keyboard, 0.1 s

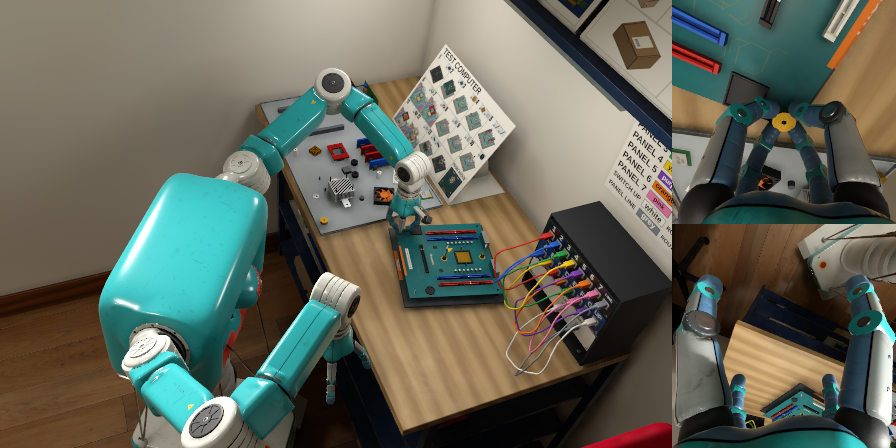R 47 1085 633, 0 100 -1, -3 1 100, 126, tips 0 -73 123, 72 0 123, 0 72 123, -72 0 123. L 249 1278 1177, -1 100 -1, -23 -1 -97, 15, tips 0 15 123, 15 0 123, 0 -13 123, -13 0 123. Base. Camera 1326, 4 73 68, 100 -5 0

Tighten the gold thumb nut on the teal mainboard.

L> s1 e10 x14
